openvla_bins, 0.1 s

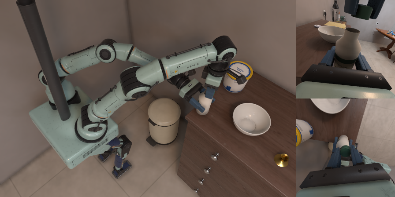R 246 -27 905, 4 57 82, -43 75 -51, 33. L 254 26 997, 68 67 -29, -73 58 -37, 59. Camera 1855, -4 -57 -82

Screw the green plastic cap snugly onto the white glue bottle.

126 127 130 128 128 128 63 128 128 128 128 128 128 133
